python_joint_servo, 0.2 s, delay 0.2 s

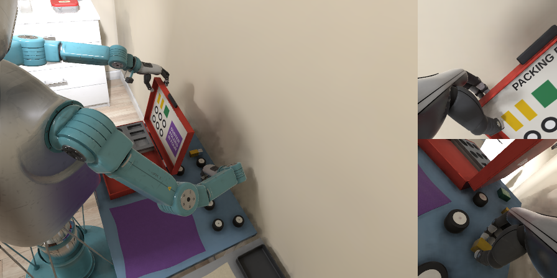R joints 13 41 3 55 80 -72 -90, 388 -473 26, 0 0 -100, 58 81 0, 21, tips 16 28 124, 21 64 125, 4 64 125. L joints 76 2 -84 62 46 -36 33, 602 -123 265, 23 -20 -95, -71 63 -30, 50, tips 15 -14 124, 21 -79 125, 4 -79 125. Torso joints 411. Base. Camera -271 -560 986, 68 13 -72, 34 -93 16
right.servo_j([0.231, 0.715, 0.051, 0.966, 1.390, -1.253, -1.579])
right.gripper.move(0.021)
right.move_thumb(0.016, 0.028, 0.124)
right.move_index(0.021, 0.064, 0.125)
right.move_middle(0.004, 0.064, 0.125)
left.servo_j([1.327, 0.027, -1.465, 1.082, 0.799, -0.635, 0.570])
left.gripper.move(0.050)
left.move_thumb(0.015, -0.014, 0.124)
left.move_index(0.021, -0.079, 0.125)
left.move_middle(0.004, -0.079, 0.125)
torso.move(0.411)
base.move(0.000, 0.000, 0.000)

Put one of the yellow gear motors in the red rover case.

right.servo_j([0.210, 0.725, 0.060, 1.010, 1.393, -1.259, -1.549])
right.gripper.move(0.002)
right.move_thumb(0.018, 0.055, 0.114)
right.move_index(0.020, 0.048, 0.119)
right.move_middle(0.004, 0.054, 0.121)
left.servo_j([1.327, 0.027, -1.465, 1.084, 0.798, -0.635, 0.571])
